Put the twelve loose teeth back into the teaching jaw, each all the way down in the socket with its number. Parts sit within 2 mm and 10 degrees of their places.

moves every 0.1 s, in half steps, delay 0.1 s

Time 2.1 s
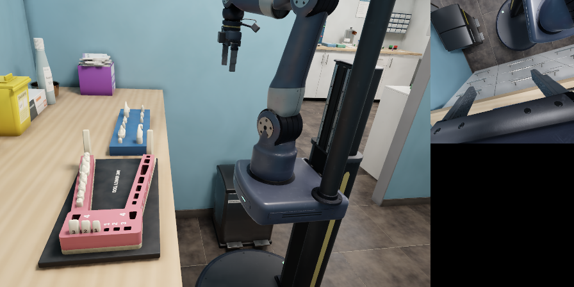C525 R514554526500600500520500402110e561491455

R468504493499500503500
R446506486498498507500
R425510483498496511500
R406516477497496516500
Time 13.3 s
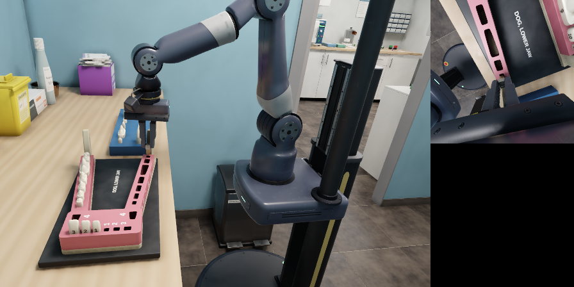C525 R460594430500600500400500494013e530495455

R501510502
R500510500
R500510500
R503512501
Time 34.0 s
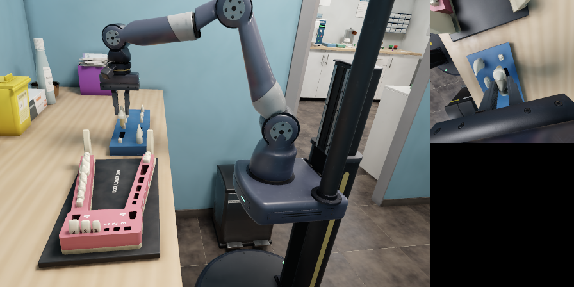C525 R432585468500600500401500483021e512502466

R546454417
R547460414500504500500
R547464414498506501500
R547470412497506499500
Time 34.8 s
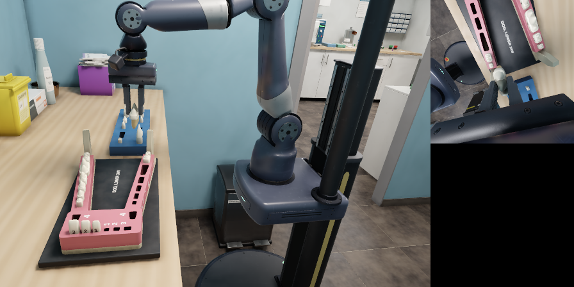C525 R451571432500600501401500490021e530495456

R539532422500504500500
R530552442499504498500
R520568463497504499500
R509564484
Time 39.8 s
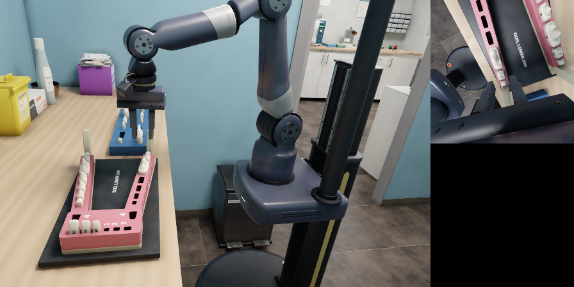C525 R458583421500600500400500492031e532494454

R473486601502494499500
R475492601500494500500
R475496599
R473502600503496501500
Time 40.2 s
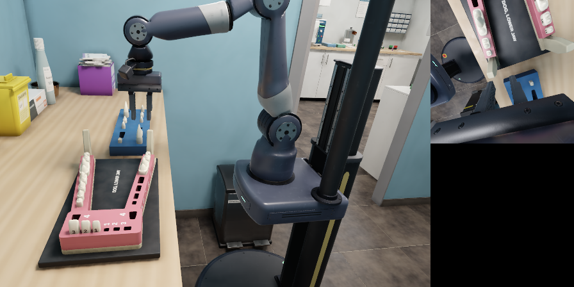C525 R452579445501600499401500487031e531494459

R473508600503494501500
R474516597500494500500
R476524592500496500500
R481534571502496499500
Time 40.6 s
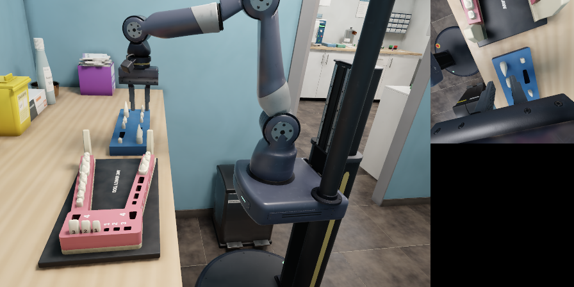C525 R446580467500600499401500484031e526495465

R487538552
R493536528
R499526509
R501514502
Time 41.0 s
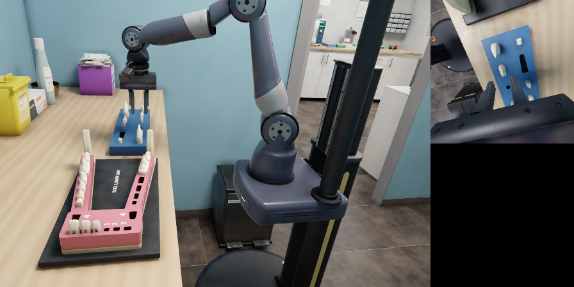C525 R442588479501600500402501482031e520498468

hold
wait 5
R502500499
hold
hold
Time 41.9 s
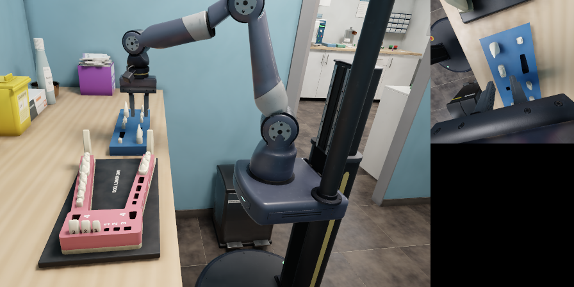C525 R442590479501600500402501482031e520498468

R500498500
R500500500
R502510499
R503520501
R501534502
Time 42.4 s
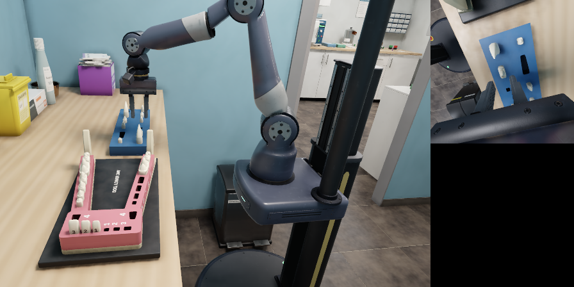C525 R442591479500600500402500482031e519498468

R500544500
R500544500
R500540500
R501530502
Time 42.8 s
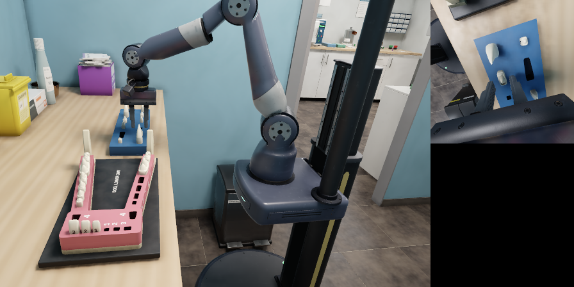C525 R442601479501600500402501482031e516500469

R503522501
R503514501
R500506500
R500502500
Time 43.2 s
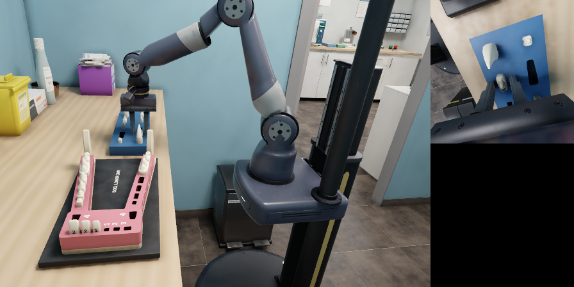C525 R442606479501600500402501482031e513501469

hold
R502500499500500500470
hold
R503498501
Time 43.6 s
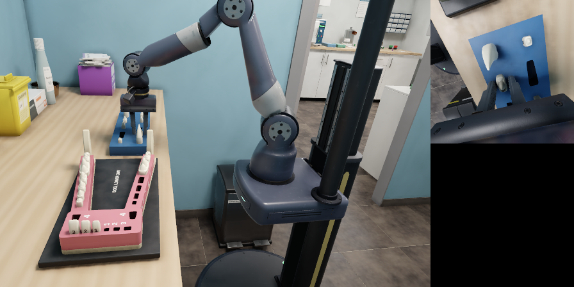C525 R442606479501600500402501482022e513501469

hold
hold
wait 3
R500486500
R500472500
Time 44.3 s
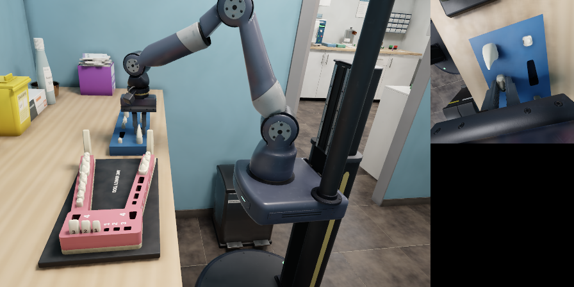C525 R442606479501600500402501482015e513501469

R502454499
R502440499
R505428492
R508418480500502500500
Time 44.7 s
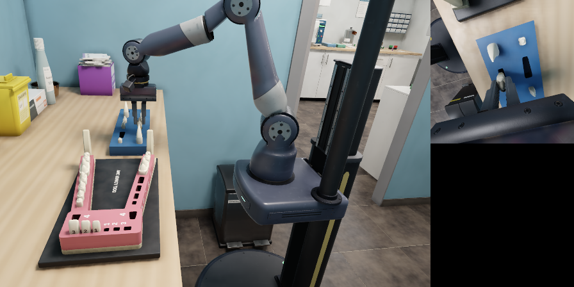C525 R442595478500600500402500482015e517499469

R512424457
R518438434500504500500
R522452415
R524466408498504501500
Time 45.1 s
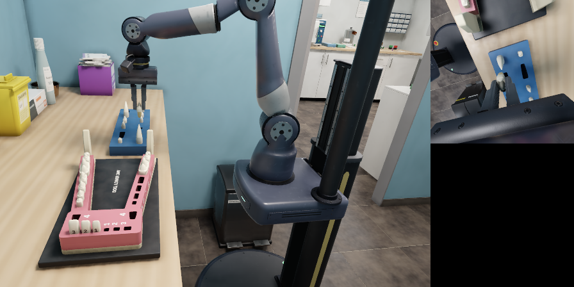C525 R445579467500600501401500484015e525496465

R524476404498506501500
R524484404
R524490404499504498500
R525494401499504498500
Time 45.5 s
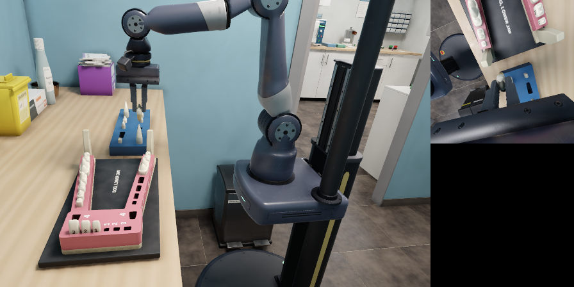C525 R450575448500600501401500487015e531494460

R523498402498504501500
R523502402498504501500
R524508404498506501500
R524512404
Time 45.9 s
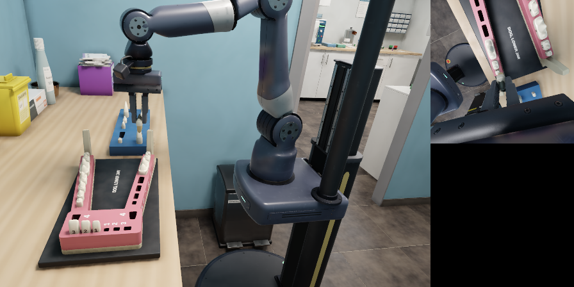C525 R455575426500600501400500490015e532494455

R524520404498504501500
R522528415
R515538437499502498500
R509546460
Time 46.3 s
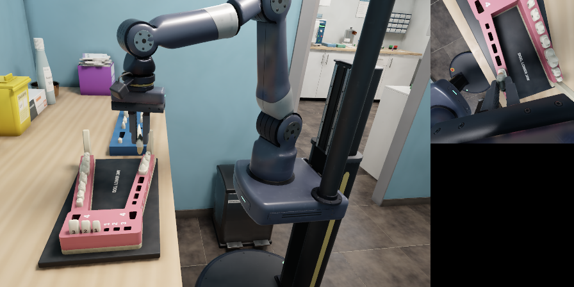C525 R460579405500600500400500493015e530496448

R504550482498500501500
R503548497
R501536502
R501524502
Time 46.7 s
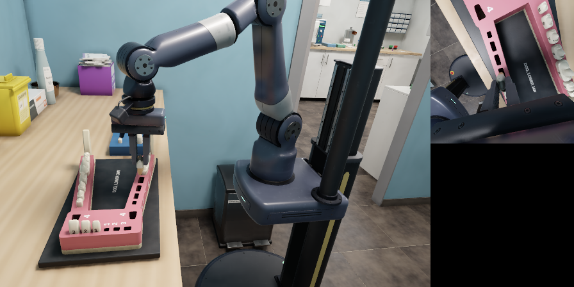C525 R462591400500600500400500494015e526498444

R501510502
R501502502
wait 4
R501498504
hold
hold
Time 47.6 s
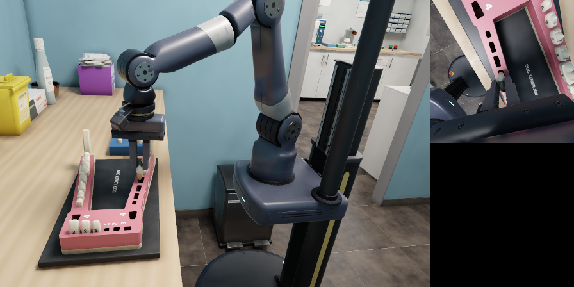C525 R462593400500600500400500494015e525498443

hold
R501502502
R501506504
R501508504
R501510502
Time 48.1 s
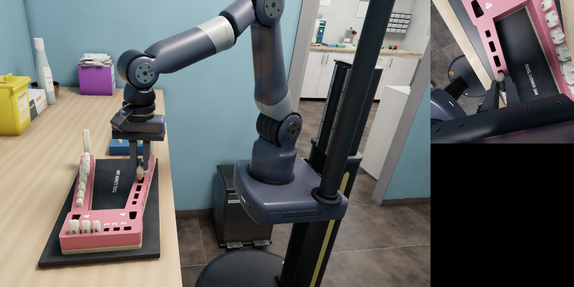C525 R462594400500600500400500494015e525498443

R501510502
R501510502
R501510502
R501510502
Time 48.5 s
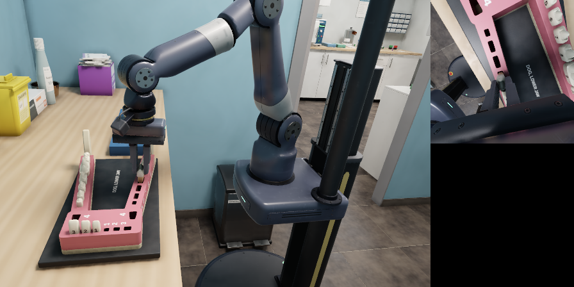C525 R462596400500600500400500494015e524499443

R501510502
R501510504
R501510504
R501510504
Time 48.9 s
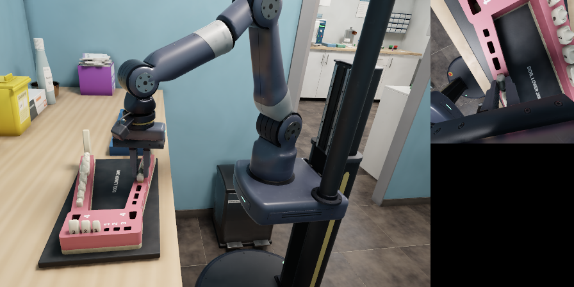C525 R462599400500600500400500494015e524499442

R501508504
hold
hold
R499500503500500500516
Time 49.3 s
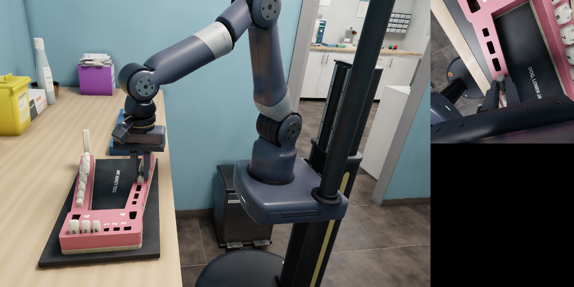C525 R462600400500600500400500494015e523499442

hold
hold
hold
hold
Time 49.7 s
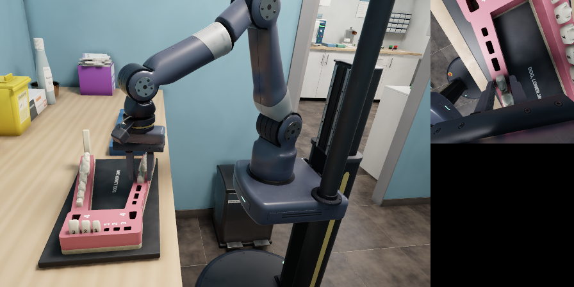C525 R462601400500600500400500494031e523500442

hold
R503484501
R501468504
R501448508
R497438516
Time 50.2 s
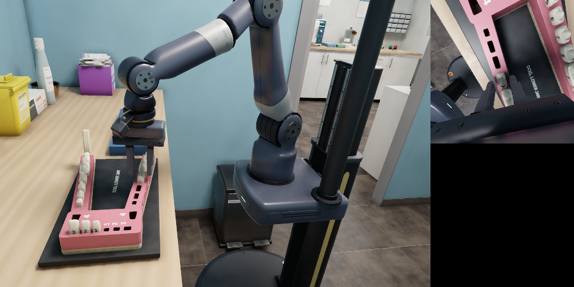C525 R462597400500600500400500494031e524499442

R487440541
R476448567
R468460586500498500500
R466470598502496499500
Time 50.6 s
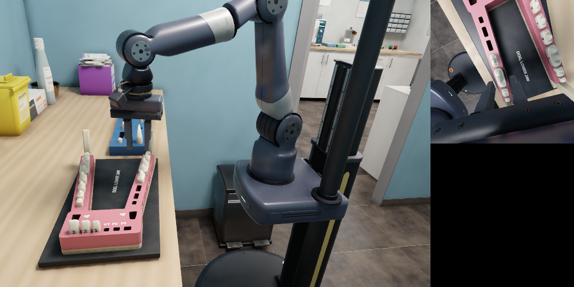C525 R457584410500600499400500494031e528496448

R465480602502496499500
R463484603500496500500
R465488602500496500500
R463492603
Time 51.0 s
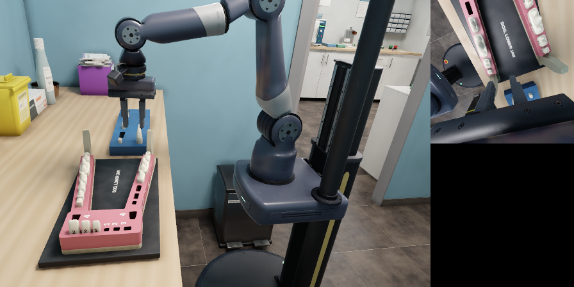C525 R449579433500600499400500490031e528495455

R462494604502496499500
R463496603
R465500600501496502500
R463500603501496502500
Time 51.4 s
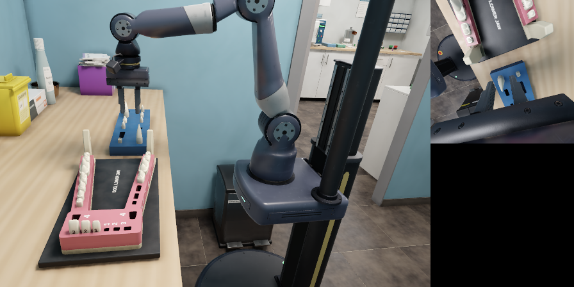C525 R441578455501600500401501488031e523497460

R463502603502496499500
R463504603502496499500
R463508601
R463510601501496502500
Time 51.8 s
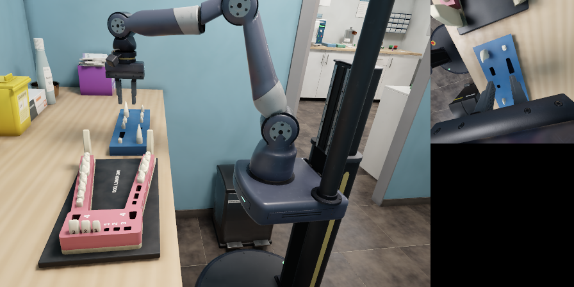C525 R432579478501600500401501485031e516500467

R466516598
R467520595500498500500
R470528581502498499500
R479532559
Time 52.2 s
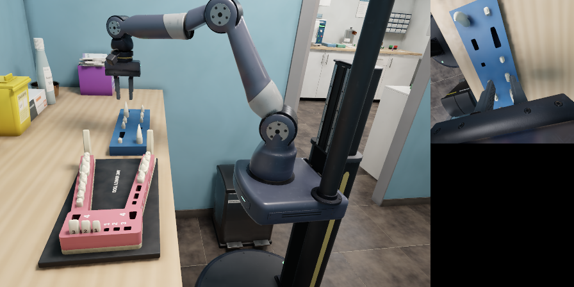C525 R424583500501600499402500483031e506507477

R489532534
R497528514
R501514502
hold
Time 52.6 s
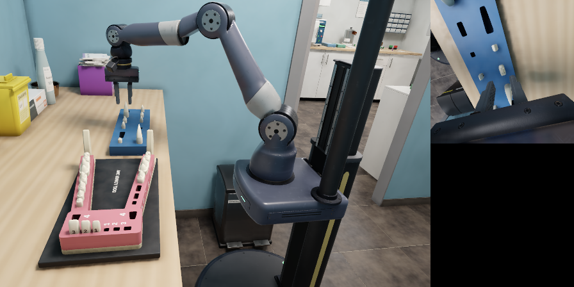C525 R422590506501600500402501482031e501511481

R502498499
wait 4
R504498499
hold
hold
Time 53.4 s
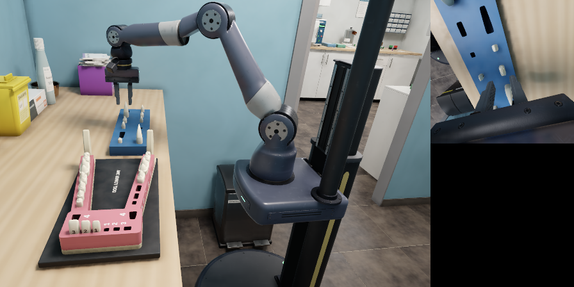C525 R422590506501600500402501482031e501511481

R502500499
hold
R500504500
R499514498
R499528498
R502540499
